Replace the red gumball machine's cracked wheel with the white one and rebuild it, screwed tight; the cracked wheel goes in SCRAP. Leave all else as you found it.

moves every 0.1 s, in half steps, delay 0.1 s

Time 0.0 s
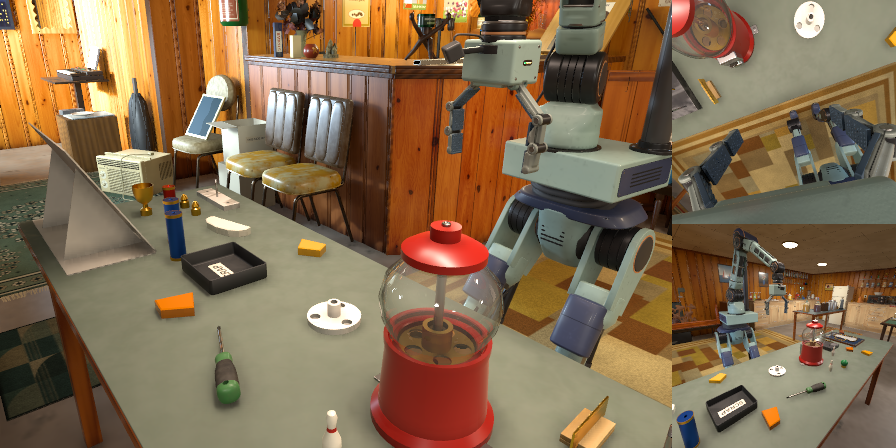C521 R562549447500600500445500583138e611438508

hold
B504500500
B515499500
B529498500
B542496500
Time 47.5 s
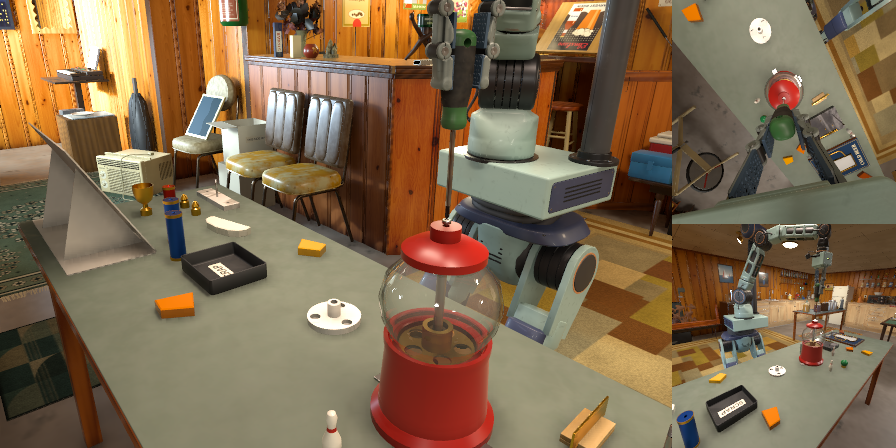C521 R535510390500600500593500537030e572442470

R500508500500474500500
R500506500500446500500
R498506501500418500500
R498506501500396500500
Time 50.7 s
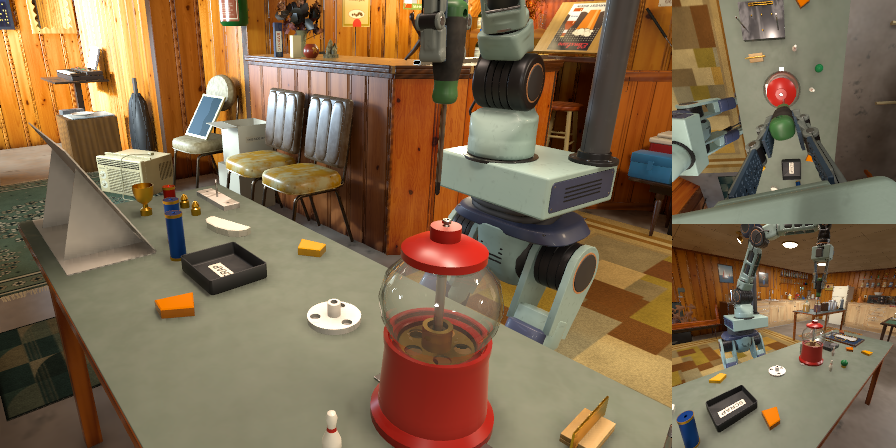C521 R527503392504600496426500432030e559443476

R444512523490584494500
R444516521488584495500
R444528521489582497500
R445538521490580501500
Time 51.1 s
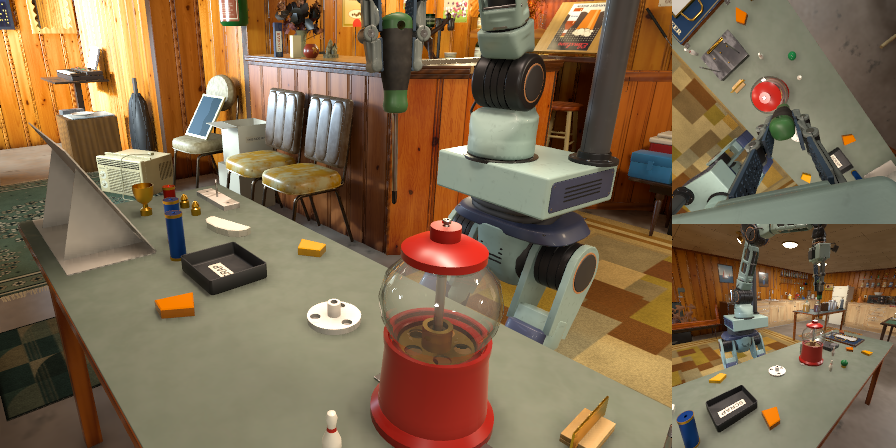C521 R514508397502599486400500490030e560440481

R449550518490576503500
R449556520488576503500
R449558520489574505500
R451558519491572506500
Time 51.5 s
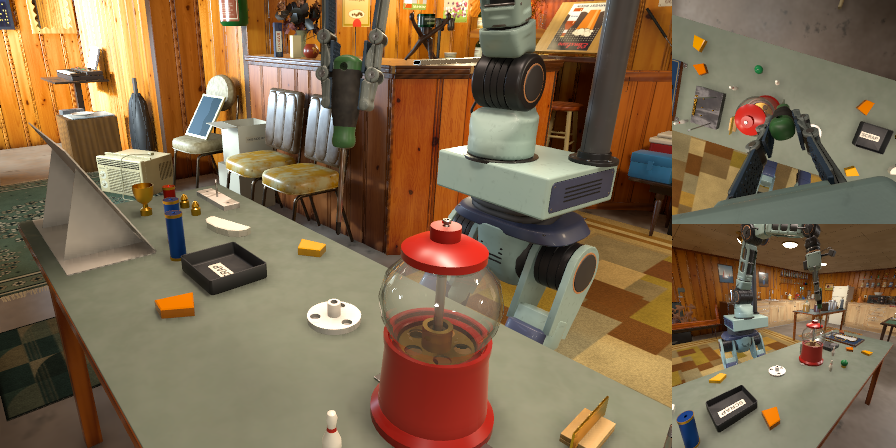C521 R503519401490597480411500546030e563439485

R449560520491574506500
R449558520491574506500
R449558520494574508500
R449558520496574509500
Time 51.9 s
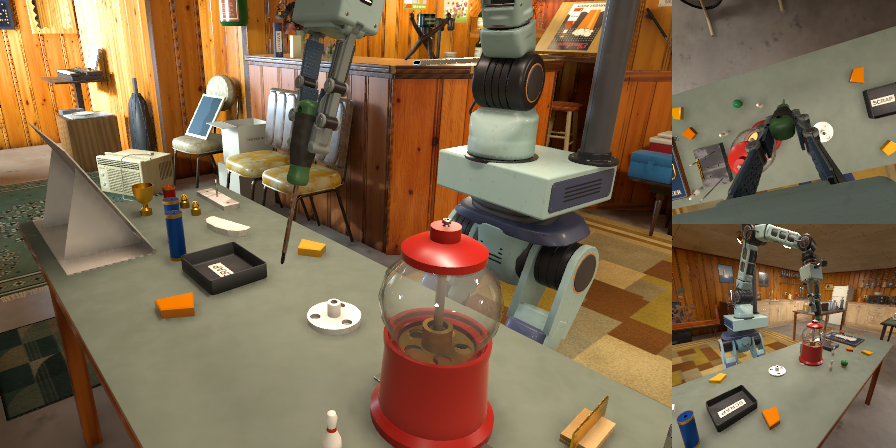C521 R492533405475595484449501586030e562440481

R449560520497576511500
R451558519497574511500e494526439
R452558521499574511500
R451556519501574512500
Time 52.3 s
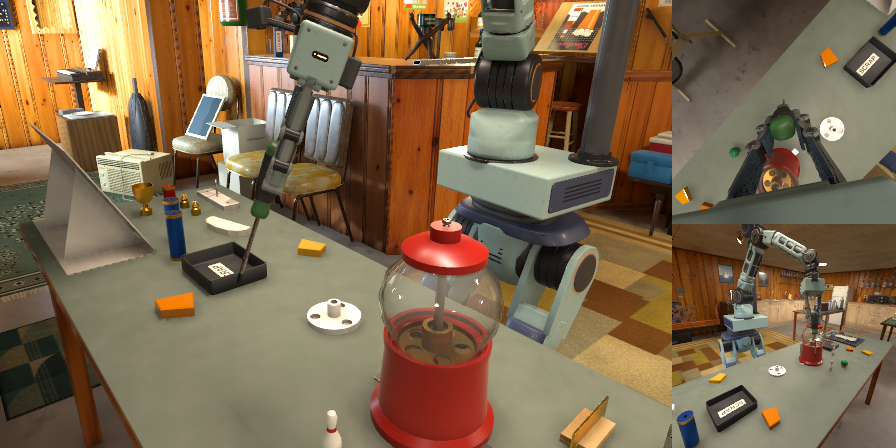C521 R481546409463593501504500600030e560445469

R450560522503576512500
R451558519503574512500
R450560522505574511500
R452558521504572509500
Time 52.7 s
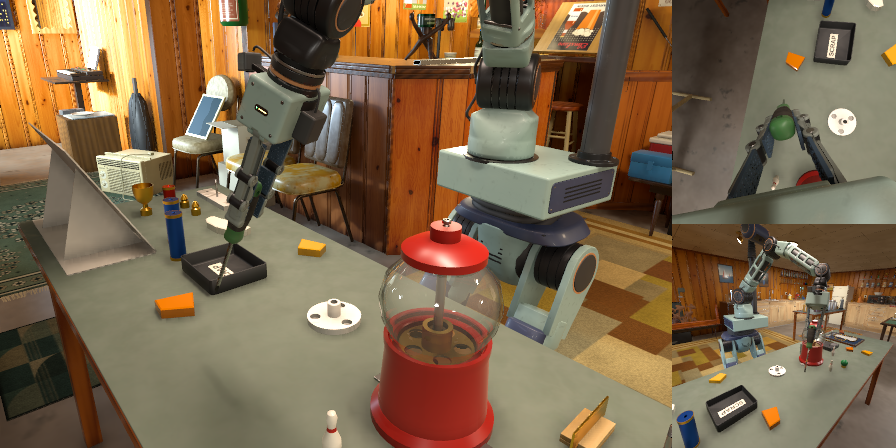C521 R470559414464589526557499582030e554460451

R452560521506572509500
R454558521506570509500
R459558517506562507500
R468556513505548505500
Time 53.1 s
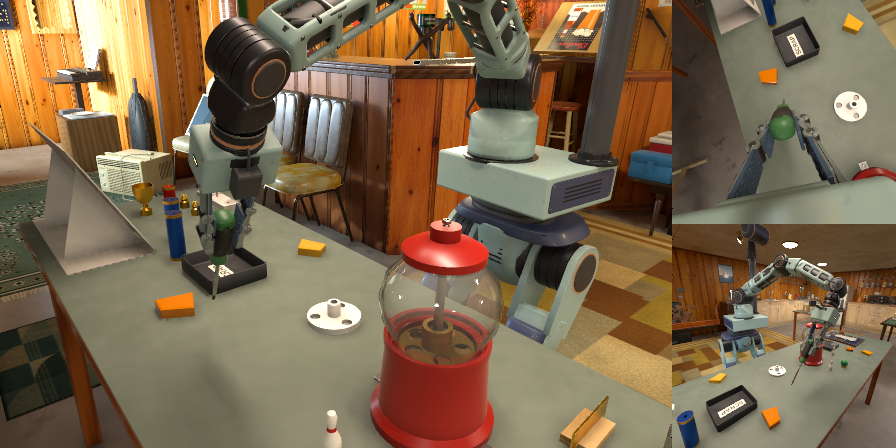C521 R460572419479586547591499541030e539485439

R481560507503528503500
R492562500501510502500
R499550498
R500536500
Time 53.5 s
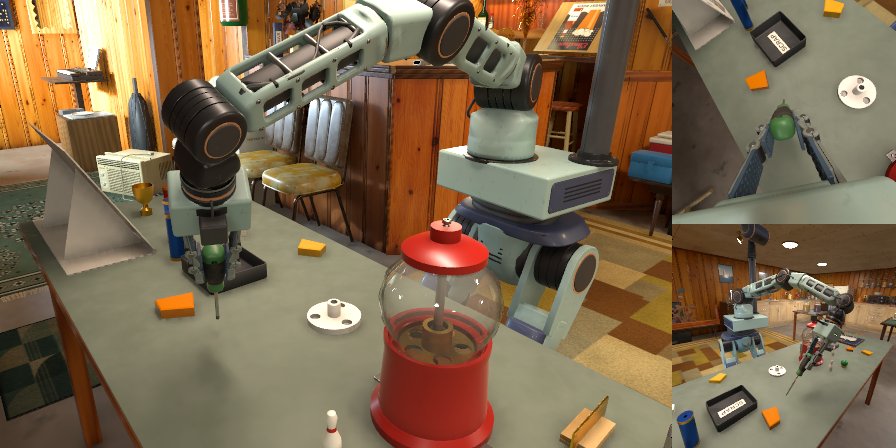C521 R457585420485585551596500529030e533499437

R500518500
hold
hold
R503508489491500498500
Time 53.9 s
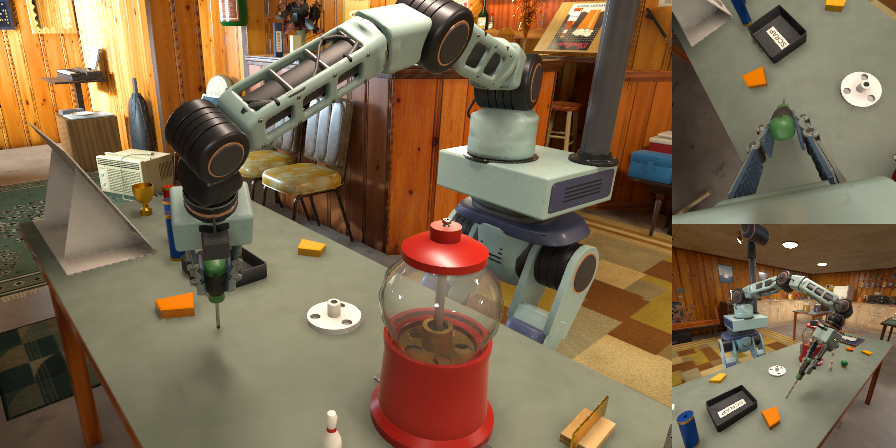C521 R457587420484585551596500529030e533500437

R506518478482500494500
R510530466473500493500
R509540463468500490500
R509548463466500488500
